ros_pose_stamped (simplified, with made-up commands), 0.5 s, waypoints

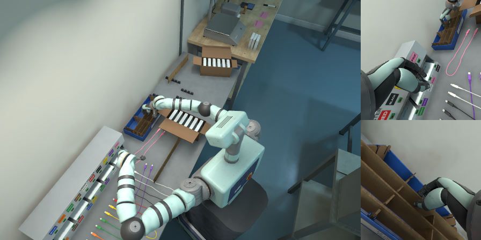R 713 -5 63, 8 3 -100, 94 33 9, 0, tips 13 33 105, 20 46 105, 6 46 105. L 446 339 221, 0 -1 -100, -98 17 0, 13, tips 13 -27 105, 20 -53 105, 6 -53 106. Base. Camera -109 533 1348, 39 -43 -81, -70 -71 3
right_pose: {position: {x: 0.7131, y: -0.0049, z: 0.0632}, orientation: {x: 0.576, y: 0.816, z: 0.036, w: 0.023}}
right_gripper: {position: 0.0003}
right_thumb: {thumb_x: 0.0127, thumb_y: 0.0331, thumb_z: 0.1046}
right_index: {index_x: 0.0202, index_y: 0.0461, index_z: 0.1052}
right_middle: {middle_x: 0.0056, middle_y: 0.0459, middle_z: 0.1055}
left_pose: {position: {x: 0.4464, y: 0.3390, z: 0.2212}, orientation: {x: 0.643, y: -0.766, z: 0.002, w: 0.002}}
left_gripper: {position: 0.0133}
left_thumb: {thumb_x: 0.0126, thumb_y: -0.0266, thumb_z: 0.1048}
left_index: {index_x: 0.0203, index_y: -0.0525, index_z: 0.1049}
left_middle: {middle_x: 0.0057, middle_y: -0.0526, middle_z: 0.1057}
base: {forward: 0.0000, left: 0.0000, turn_left: 0.000}

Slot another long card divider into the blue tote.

right_pose: {position: {x: 0.7131, y: -0.0052, z: 0.0633}, orientation: {x: 0.576, y: 0.816, z: 0.036, w: 0.023}}
right_gripper: {position: 0.0119}
right_thumb: {thumb_x: 0.0127, thumb_y: 0.0270, thumb_z: 0.1045}
right_index: {index_x: 0.0202, index_y: 0.0520, index_z: 0.1051}
right_middle: {middle_x: 0.0056, middle_y: 0.0520, middle_z: 0.1054}
left_pose: {position: {x: 0.4464, y: 0.3389, z: 0.2212}, orientation: {x: 0.643, y: -0.766, z: 0.002, w: 0.001}}
left_gripper: {position: 0.0136}
left_thumb: {thumb_x: 0.0126, thumb_y: -0.0262, thumb_z: 0.1051}
left_middle: {middle_x: 0.0057, middle_y: -0.0527, middle_z: 0.1057}
base: {forward: 0.0000, left: -0.0001, turn_left: 0.000}
